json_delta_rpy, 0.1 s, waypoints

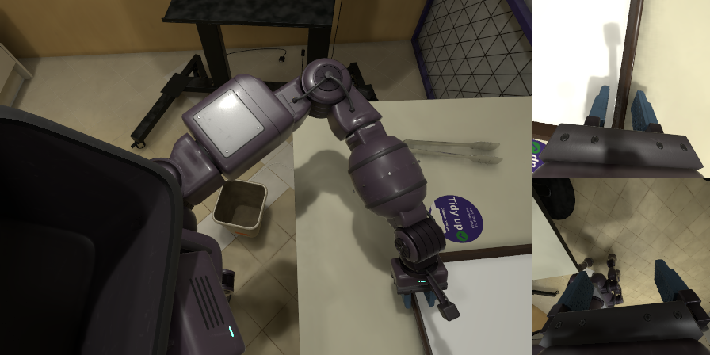R 627 -371 976, 0 0 -100, 0 -100 0, 94. L 744 77 788, 18 -48 -86, -98 -8 -16, 36. Camera 467 -10 1537, -6 46 -89, 100 1 -7

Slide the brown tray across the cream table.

{"right": {"position": {"x": -0.2, "y": 0.1, "z": 0.3}}, "left": {"position": {"x": -0.2, "y": -1.0, "z": -8.5}, "rotation": {"roll": 0.0, "pitch": -0.1, "yaw": 0.0}}}
